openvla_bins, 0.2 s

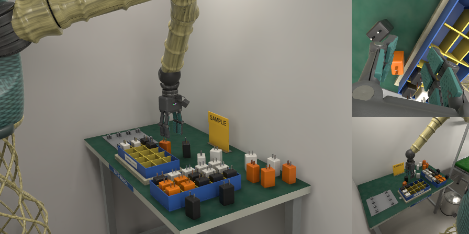R -18 56 1676, 3 96 29, -78 20 -60, 52. Base. Camera 674, -5 -95 -29

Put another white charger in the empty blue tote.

166 130 114 128 105 120 117 128 128 128
